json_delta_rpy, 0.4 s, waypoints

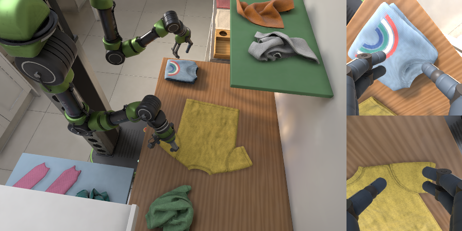R 398 -250 933, 0 0 -100, -85 53 0, 51, tips 0 -34 145, 12 34 147, -12 34 147. L 400 329 933, 0 0 -100, 77 64 0, 51, tips 0 34 145, 12 -34 147, -12 -34 147. Base. Camera 479 -593 1766, -7 51 -86, 99 14 0

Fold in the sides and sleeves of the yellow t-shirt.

{"right": {"position": {"x": -11.4, "y": 23.3, "z": -16.6}, "rotation": {"roll": -0.1, "pitch": 0.2, "yaw": 5.9}, "grip": 0.35, "thumb": {"thumb_x": 0.0, "thumb_y": 4.0, "thumb_z": 0.2}, "index": {"index_x": 0.0, "index_y": -2.2, "index_z": -0.5}, "middle": {"middle_x": 0.0, "middle_y": -2.2, "middle_z": -0.5}}, "left": {"position": {"x": 25.4, "y": -73.3, "z": -3.7}, "rotation": {"roll": 0.1, "pitch": 0.2, "yaw": -11.5}, "grip": 0.39, "thumb": {"thumb_x": 0.0, "thumb_y": -1.3, "thumb_z": 0.0}, "index": {"index_x": 0.0, "index_y": 1.0, "index_z": 0.0}, "middle": {"middle_x": 0.0, "middle_y": 1.0, "middle_z": 0.0}}, "base": {"forward": 0.1, "left": -0.1, "turn_left": 0.0}}
